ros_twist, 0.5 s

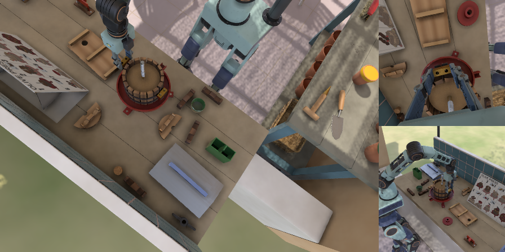R 504 -164 178, 0 0 -100, -99 -10 0, 45. Base. Camera 774 256 1019, -29 -6 -96, -67 73 16

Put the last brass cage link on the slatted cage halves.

twist: {linear: {x: 0.001, y: 0.000, z: -0.024}, angular: {x: 0.00, y: 0.00, z: 0.00}}
gripper: {position: 0.034}
cmd_vel: {linear: {x: 0.000, y: 0.000}, angular: {z: 0.000}}
